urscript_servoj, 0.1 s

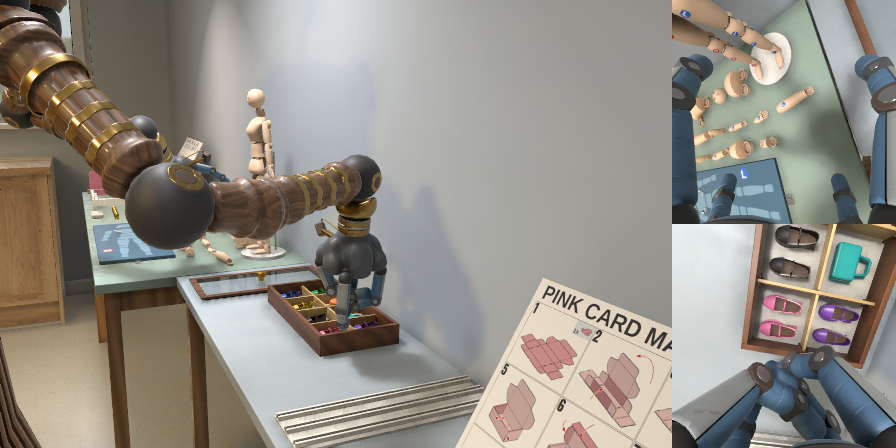R joints 55 52 -91 95 60 -87 69, 653 -213 73, -2 18 -98, 87 -48 -10, 0, tips 0 35 114, -10 -1 159, 0 -8 137, -19 0 178. L joints 107 69 -129 144 8 -81 165, 447 466 181, 52 35 -78, 45 -89 -10, 195, tips 0 110 179, 110 0 179, 0 -110 179, -110 0 179. Torso joints 460. Base. Camera 278 -1301 500, 30 93 -21, 95 -31 0
servoj([0.9558, 0.9030, -1.5861, 1.6627, 1.0484, -1.5124, 1.2036]) # right
rq_move(255) # right
set_thumb([0.000, 0.035, 0.114]) # right
set_index([-0.010, -0.001, 0.159]) # right
set_middle([0.000, -0.008, 0.137]) # right
set_ring([-0.019, 0.000, 0.178]) # right
servoj([1.8691, 1.2051, -2.2548, 2.5159, 0.1355, -1.4178, 2.8804]) # left
rq_move(0) # left
set_thumb([0.000, 0.110, 0.179]) # left
set_index([0.110, 0.000, 0.179]) # left
set_middle([0.000, -0.110, 0.179]) # left
set_ring([-0.110, 0.000, 0.179]) # left
set_torso([0.460])
set_base([0.000, 0.000, 0.0000])

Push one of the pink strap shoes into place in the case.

servoj([0.8751, 0.9755, -1.6809, 1.7025, 0.9852, -1.5322, 1.0950]) # right
set_thumb([0.000, 0.034, 0.121]) # right
set_index([-0.021, 0.000, 0.146]) # right
set_middle([0.000, -0.016, 0.128]) # right
servoj([1.8691, 1.2046, -2.2560, 2.5143, 0.1346, -1.4162, 2.8805]) # left
set_base([0.000, 0.000, 0.0001])
